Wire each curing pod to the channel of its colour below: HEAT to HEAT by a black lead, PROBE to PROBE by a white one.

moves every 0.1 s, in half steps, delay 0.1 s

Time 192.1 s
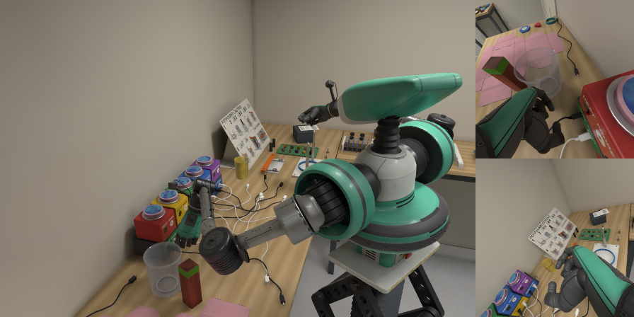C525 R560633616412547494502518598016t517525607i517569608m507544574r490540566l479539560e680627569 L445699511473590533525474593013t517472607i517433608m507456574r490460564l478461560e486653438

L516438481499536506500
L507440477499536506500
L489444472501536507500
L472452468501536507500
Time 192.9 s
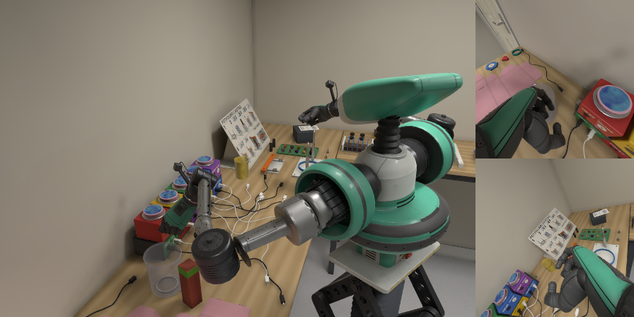C525 R560633616412547494503518598016t517525607i517569608m507544574r490540566l479539560e680627569 L441678500485589544572479566015t518474607i518432608m507456574r490460566l478461560e485635413

L437498470501536507500
L437500470502536505500
L437500470500536504500
L435500469501536507500
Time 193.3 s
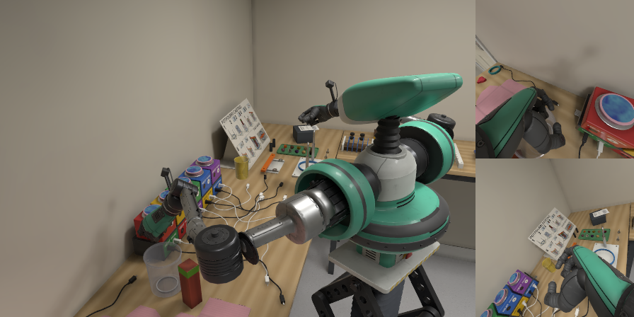C525 R560633616412547494503518598016t517525607i517569608m507544574r490540566l479539560e680627569 L428677493493588547588483544015t518474607i518432608m507456574r490460566l479461560e488626404

L435504469501536507500
L436508472501536507500
L439516474501536507500
L444528474501536507500
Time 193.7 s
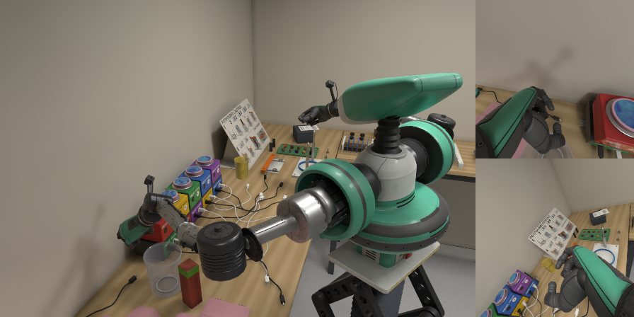C525 R560633616412547494503518598016t517525607i517569608m507544574r490540566l479539560e680627569 L414678487502588548598488518015t518474607i518432608m507456574r490460566l479461560e490622401

L449540476500536509500
L458550481500536509500
L471560487500536509500
L481564493501536507500
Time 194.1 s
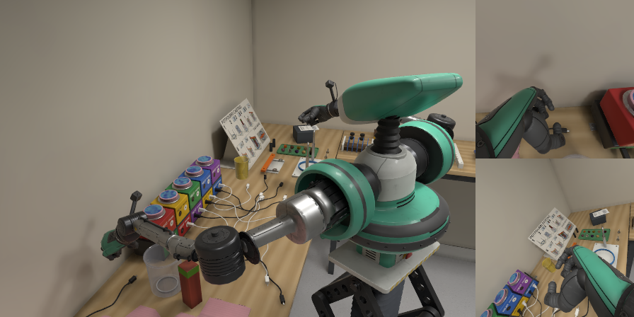C525 R560633616412547494503518598016t517525607i517569608m507544574r490540566l479539560e680627569 L404686482510588546599493491015t518474607i518432608m507456574r490460566l479461560e488627404

L489566495501536507500
L496568498500534509500e493550535
L500574500499528506500e496548538
L499576502500518504500e499550542
